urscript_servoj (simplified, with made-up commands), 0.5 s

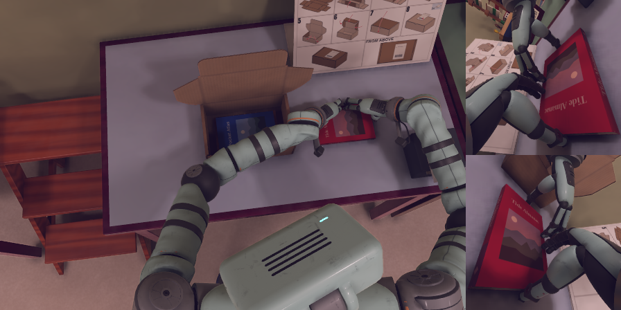R joints 39 47 -15 85 100 -71 -36, 594 -263 24, 25 8 -97, 42 89 18, 72, tips 11 -5 104, 17 80 106, 4 80 105. L joints 74 7 -59 65 48 -56 31, 587 -162 24, 26 -3 -97, -56 81 -17, 73, tips 11 5 104, 18 -80 105, 4 -81 105. Torso joints 178. Base. Camera 135 84 1084, 31 2 -95, -3 -100 -3
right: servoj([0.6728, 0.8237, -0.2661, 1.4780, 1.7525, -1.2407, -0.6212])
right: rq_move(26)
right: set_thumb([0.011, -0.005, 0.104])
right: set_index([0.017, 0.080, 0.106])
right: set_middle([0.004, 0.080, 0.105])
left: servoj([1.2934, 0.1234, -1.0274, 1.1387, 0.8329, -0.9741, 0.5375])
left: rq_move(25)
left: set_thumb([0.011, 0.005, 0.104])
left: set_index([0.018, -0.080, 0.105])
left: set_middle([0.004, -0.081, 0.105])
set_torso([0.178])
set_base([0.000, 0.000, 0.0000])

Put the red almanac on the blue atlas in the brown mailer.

right: servoj([0.7583, 0.9345, -0.2682, 1.5891, 1.8312, -1.3249, -0.4309])
right: rq_move(76)
right: set_thumb([0.015, 0.002, 0.105])
left: servoj([1.3786, 0.1761, -0.9477, 1.2739, 0.9658, -1.1760, 0.6012])
left: rq_move(71)
left: set_thumb([0.015, -0.002, 0.106])
set_base([0.000, 0.000, -0.0001])
